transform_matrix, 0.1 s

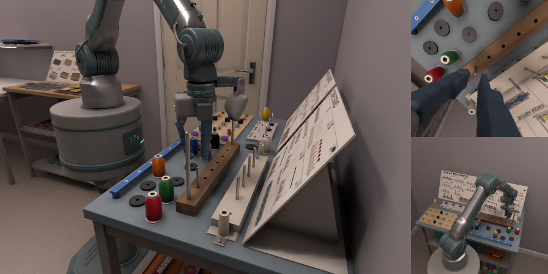R 541 -294 127, 1 0 -100, 87 50 1, 21. Base. Camera 716 -834 395, -27 89 -37, 95 30 1
matrix: -0.496 0.869 0.013 0.541 0.869 0.496 0.003 -0.294 -0.003 0.013 -1.000 0.127; gripper: 0.021
base: 0.000 0.000 0.000

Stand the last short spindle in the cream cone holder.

matrix: -0.494 0.869 0.005 0.537 0.869 0.494 0.003 -0.297 0.000 0.006 -1.000 0.115
